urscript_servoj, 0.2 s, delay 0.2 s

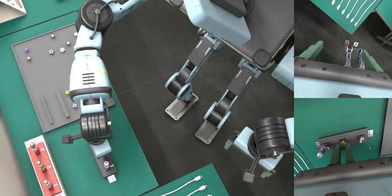R joints 130 12 -108 62 -75 80 -107, 629 -86 868, 1 0 -100, -42 -91 0, 13. L joints 7 132 40 114 128 -82 45, 426 284 1056, 0 0 -100, 0 -100 0, 110. Torso joints 350. Base. Camera 833 216 2099, -32 -22 -92, -64 76 4
servoj([2.2643, 0.2072, -1.8800, 1.0900, -1.3101, 1.3922, -1.8699]) # right
rq_move(225) # right
servoj([0.1184, 2.3103, 0.7042, 1.9958, 2.2342, -1.4283, 0.7889]) # left
rq_move(0) # left
set_torso([0.350])
set_base([0.000, 0.000, 0.0000])

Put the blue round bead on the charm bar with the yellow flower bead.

servoj([2.2437, 0.2055, -1.8855, 1.0876, -1.3224, 1.3733, -1.8686]) # right
rq_move(190) # right
